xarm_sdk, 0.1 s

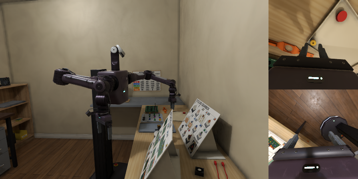R 161 -464 146, 0 0 -100, -84 55 0, 110. L 496 521 52, 0 0 -100, 47 -88 0, 36. Base. Camera 597 -1272 545, -29 95 -15, 96 28 -3
right.set_servo_cartesian([161.2, -464.5, 146.0, 180.0, 0.1, -123.2])
right.set_gripper_position(850)
left.set_servo_cartesian([496.2, 520.8, 51.6, -179.9, 0.1, 28.0])
left.set_gripper_position(278)
base.move(0.0, 0.0, 0.0)

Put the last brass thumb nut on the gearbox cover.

right.set_servo_cartesian([161.2, -464.4, 146.0, 179.9, 0.1, -123.2])
left.set_servo_cartesian([495.5, 521.7, 37.5, -180.2, -0.2, 34.4])
base.move(0.1, -0.1, 0.0)
